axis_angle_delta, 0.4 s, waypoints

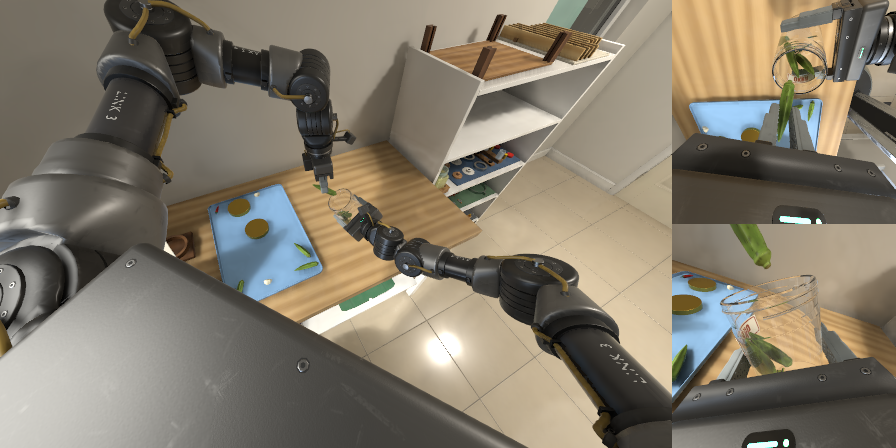R 577 214 145, 52 82 -26, 81 -38 45, 82. L 535 274 258, 3 -3 -100, -80 -60 0, 16. Base. Head 26 53. Camera 117 33 721, 54 26 -80, 43 -90 0

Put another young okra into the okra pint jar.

right position: 0.0 0.0 0.1; gripper: 7.0
left position: 2.1 -3.0 -3.0; rotation: 0.29 -0.63 0.72 0.7; gripper: 0.9
base: 0.0 0.0 0.0
